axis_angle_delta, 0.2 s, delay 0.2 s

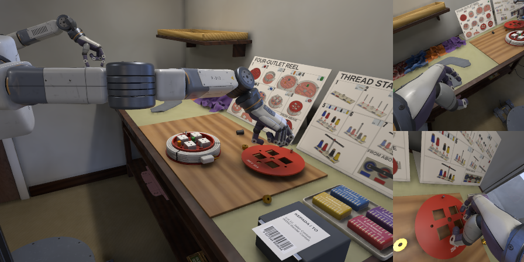R 729 -485 871, 3 -1 -100, 63 -78 3, 26, tips 16 18 106, 17 75 108, 6 44 75, -10 40 67, -21 39 60. L 422 360 1030, -10 -36 -93, -97 23 2, 27, tips 15 -14 124, 21 -77 125, 6 -34 76, -9 -32 67, -20 -34 61. Base. Camera 162 -966 1225, 49 78 -39, 85 -53 0

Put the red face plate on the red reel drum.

right position: 1.0 -0.5 -0.6; rotation: -0.62 0.36 0.69 1.3; thumb: 0.0 0.0 0.0; index: 0.0 0.0 0.0; middle: 0.0 0.0 0.0; ring: 0.0 0.0 0.0; little: 0.0 0.0 0.0
left position: 0.0 0.0 0.0; rotation: -0.96 -0.25 -0.09 0.1; gripper: 2.7; thumb: 0.0 0.0 0.0; index: 0.0 0.0 0.0; middle: 0.0 0.0 0.0; ring: 0.0 0.0 0.1; little: 0.1 0.0 0.1
